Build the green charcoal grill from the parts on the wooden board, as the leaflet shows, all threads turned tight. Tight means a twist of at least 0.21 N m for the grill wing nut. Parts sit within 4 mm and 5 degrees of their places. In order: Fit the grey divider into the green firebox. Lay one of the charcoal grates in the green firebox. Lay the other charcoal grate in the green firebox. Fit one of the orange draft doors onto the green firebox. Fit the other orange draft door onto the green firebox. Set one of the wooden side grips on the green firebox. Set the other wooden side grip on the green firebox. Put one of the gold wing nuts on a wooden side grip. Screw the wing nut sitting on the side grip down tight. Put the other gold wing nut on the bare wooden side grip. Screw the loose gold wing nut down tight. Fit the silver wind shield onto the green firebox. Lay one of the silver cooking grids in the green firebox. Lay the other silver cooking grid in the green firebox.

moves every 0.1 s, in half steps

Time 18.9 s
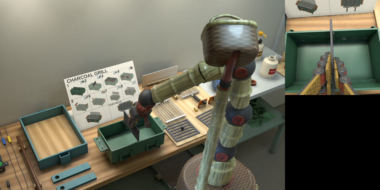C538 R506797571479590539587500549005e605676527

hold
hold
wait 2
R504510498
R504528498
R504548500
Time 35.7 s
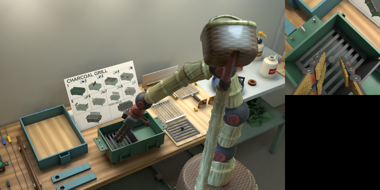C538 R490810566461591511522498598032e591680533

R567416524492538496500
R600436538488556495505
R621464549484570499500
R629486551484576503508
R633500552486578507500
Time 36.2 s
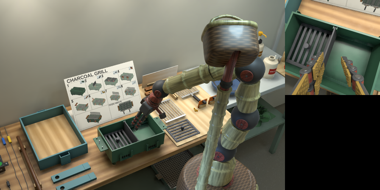C538 R516799576468593518567509573040e613678524

R633504552488578507503
R633506552490578503500e551514451
R631508551492578494500
R627510549497578486500
R621514549501576482504
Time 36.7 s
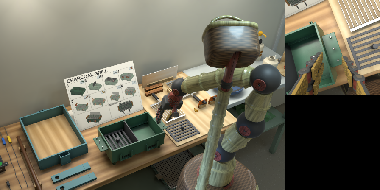C538 R547802588485595529598511516044e625680513

R616526547505572480500
R606538542509564480500
R588552535511552485500
R571560528511540489500
R549558519508528492500
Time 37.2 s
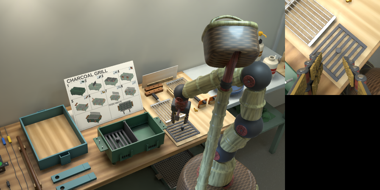C538 R569813598510593536596500471047e618680517

R532550510506518496500
R516536505
R508522500
R504508500
hold
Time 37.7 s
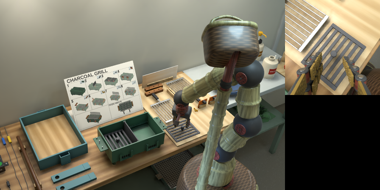C538 R571820599513592537594500466047e612681522

Re502512498
hold
hold
hold
R504510504500500500481
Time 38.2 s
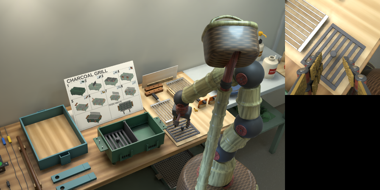C538 R571820599513592537594500466047e613681522

R507522510
R511536515
R513538517
R511536515
R507526510
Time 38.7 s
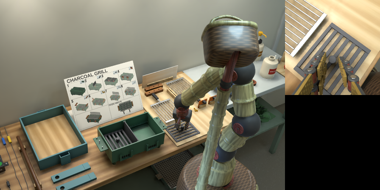C538 R573829603513592537594500466028e606683529

R504512506
hold
hold
R502498498500500500472
hold
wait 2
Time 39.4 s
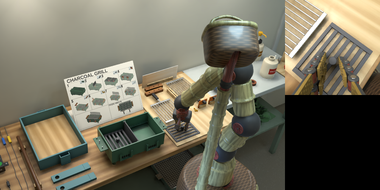C538 R573831603514592537594500466028e605684530

hold
hold
hold
hold
hold
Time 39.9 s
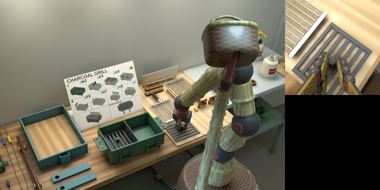C538 R573831603514592537594500466017e605684530

hold
hold
hold
R502480500
R502458500
R500422500
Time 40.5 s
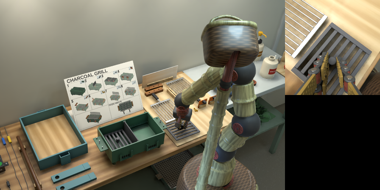C538 R573826603514592536594500466017e607683528

R498392496500496500500
R486368491498484500500
R475366485494472500500
R459386478490456499500
R449412473488444499500
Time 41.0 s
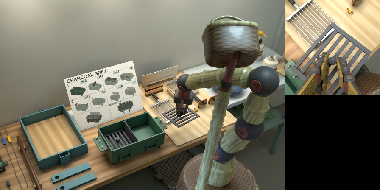C538 R567798599506594534599498489017e623681510

R447444473490442499500
R447466475492444502500
R445484473494442502500
R439490473496438502500
R433496472498436504500
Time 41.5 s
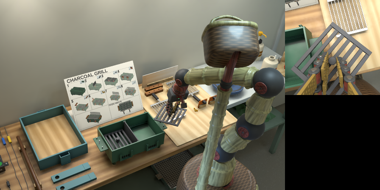C538 R553793592490596527592499539017e627681508

R423500472500432506500
R415506471502430508500
R411510473504432508500
R413516475506436508500
R417520477507442510500
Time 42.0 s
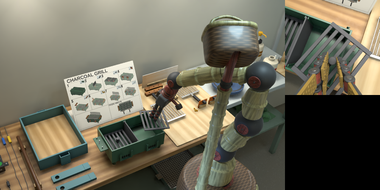C538 R532797586472594518556501583017e621679516

R433518482507454510500
R451514487508466508500
R470506492506478506500
R484504495504488504500
R496498498502494502500
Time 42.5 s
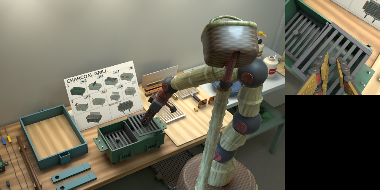C538 R522801583464592515536499593017e616679521

hold
hold
hold
R502502500502496498500
R502514498502492496500
R504530498502494496500
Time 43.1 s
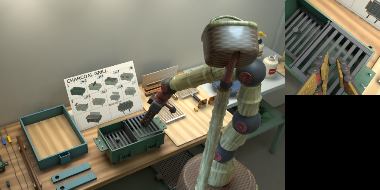C538 R521804583465593514532498595017e614679522

R504540500
R506548500
R504548500
R504542498
R502530498
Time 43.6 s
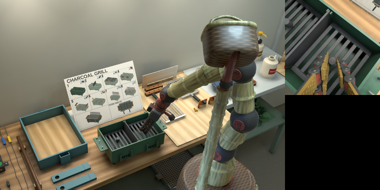C538 R522817583466593514532497595017e607680528

R504518498
R504512500500500500515
R504506500
hold
hold
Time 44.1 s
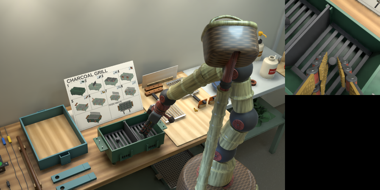C538 R522819583466593514532497595026e604680530

hold
hold
hold
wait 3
R502482500
R504462500
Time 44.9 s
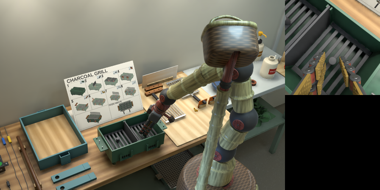C538 R521818583466593514532497595032e604680530

R512434505
R525418513500504500500
R552420535500510498500
R581436557502514496503
R602464572506520494500
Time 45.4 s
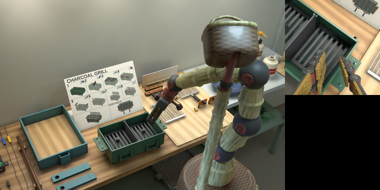C538 R533801591468593517538496592032e616679519

R610488576512524493500
R612504578515524491500
R614508578515524489504
R614510578513524489500
R616512579513524489500
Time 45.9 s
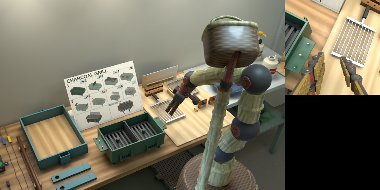C538 R560802610478592532555484582036e616680512

R616514577509524490500
R616512577507524490500
R616512579505524490500
R616512579504522492503
R616514577500522496500
